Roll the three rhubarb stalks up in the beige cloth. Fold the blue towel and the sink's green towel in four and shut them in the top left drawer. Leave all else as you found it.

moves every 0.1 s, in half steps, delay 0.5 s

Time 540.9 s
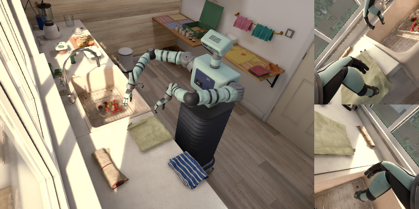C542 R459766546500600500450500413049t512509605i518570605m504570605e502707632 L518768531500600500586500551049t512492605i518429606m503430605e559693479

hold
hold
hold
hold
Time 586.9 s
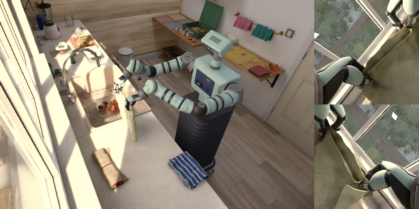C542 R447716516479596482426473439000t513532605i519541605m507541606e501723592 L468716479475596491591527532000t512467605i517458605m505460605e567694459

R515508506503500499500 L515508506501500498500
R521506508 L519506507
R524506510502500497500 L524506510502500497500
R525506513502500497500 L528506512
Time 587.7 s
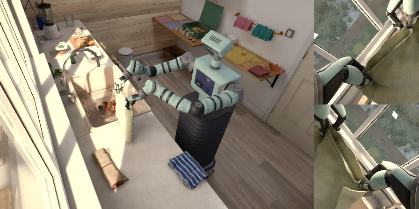C542 R448722523479596483426473438000t513532605i519541605m507541606e502728599 L469722485475596491591526532000t512467605i517458605m505460605e566697460

R532508517502500497500 L530508516502500497500
R531510514502500497500 L530510516502500497500e505500491
R530512516 L531512514
R530514516503500499500 L531514514501500498500
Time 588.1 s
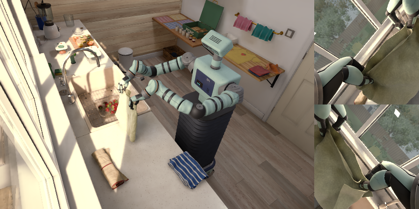C542 R454724526482597486425477438000t513532605i519541605m507541606e503730602 L475724489478597492592523533000t512467605i517458605m505460605e568698458

R532514517504500498500 L532516517501500498500
R534516518e512520514 L534518518501500498500
R534518518501500498500 L536518517500500496500
R535520516501500498500 L536520517
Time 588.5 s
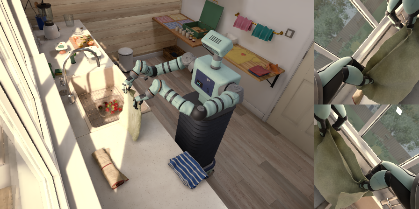C542 R460727530484598487425479438000t513532605i519541605m507541606e504734607 L481727492481598493592521533000t512467605i517458605m505460605e570699455

R535520516 L534520518
R534520518501500498500 L534520518
R534522518 L535520519501500498500
R534522518501500498500 L534522518
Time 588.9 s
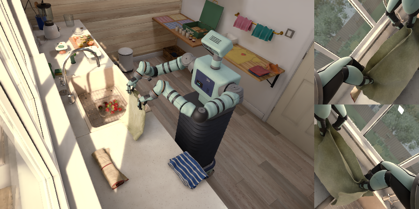C542 R467732534485598488424481437000t513532605i519541605m507541606e507738611 L488732496482598494592519533000t512467605i517458605m505460605e571701453

R534520518 L534522518
R534522518500500500500 L535522519
R535524519499500502500 L536524517499500502500
R535526519497500505500 L535526519499500506500
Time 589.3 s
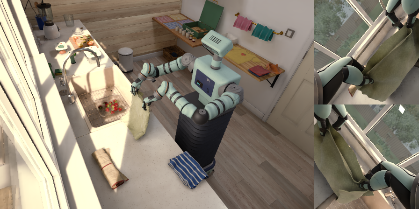C542 R474737537486598488424482437000t513532605i519541605m507541606e511742617 L495737500483598494593518533000t512467605i517458605m505460605e572704452

R537526520496500507500e542536527 L537526520498500508500
R537528520493500508500 L538528518497500510500
R536528517492500509500 L538528518496500511500
R535526516492500509500 L535526519496500511500
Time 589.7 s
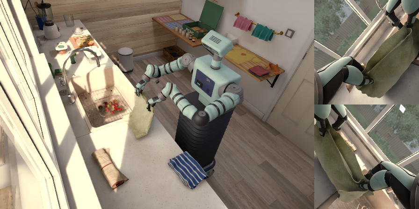C542 R481743541486598488424482437000t513532605i519541605m507541606e516746623 L502743504483598494593518533000t512467605i517458605m505460605e573707452

R532524517493500508500 L532524517497500510500
R527520514496500507500 L527522514498500508500
R523516512497500505500 L522518510498500508500
R515508506498500503500 L514508504
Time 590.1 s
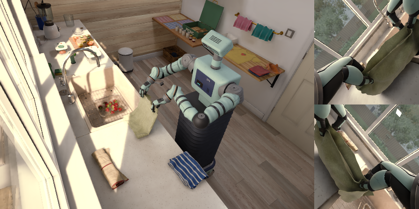C542 R488749546480597484425474439000t513532605i519541605m507541606e526754630 L510749508476597492591525533000t512467605i517458605m505460605e574713452

Le499498502
L503498499
L503498499
hold
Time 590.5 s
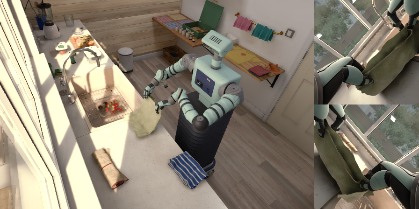C542 R494755549475594479427467440000t513532605i519541605m507541606e536758636 L516755512469594489589533532000t512467605i517458605m505460605e575719453

hold
R503498499
L504496498
hold
